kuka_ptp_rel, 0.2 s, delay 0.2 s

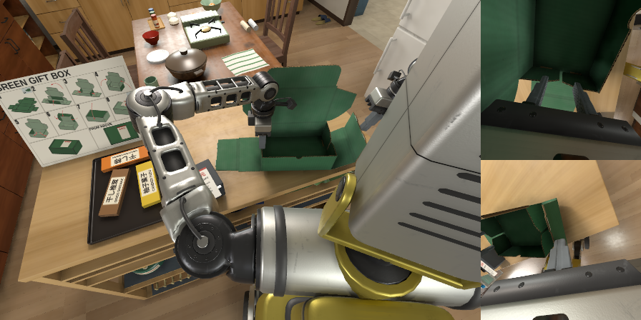R joints 88 49 -81 94 102 -85 42, 473 -180 131, -2 31 -95, 5 -95 -31, 0. L joints 102 35 -107 98 98 -79 -28, 457 140 84, 1 0 -100, -100 -2 -1, 49. Torso joints 396. Base. Camera -43 149 662, 58 8 -81, 7 -100 -5

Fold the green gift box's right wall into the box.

R: PTP_REL {A1 1.91, A2 -7.01, A3 -2.34, A4 1.11, A5 -6.36, A6 -0.91, A7 7.65}
L: PTP_REL {A1 0.04, A2 -0.01, A3 0.01, A4 0.08, A5 0.00, A6 -0.02, A7 0.08}
L: GRIP(49.9)
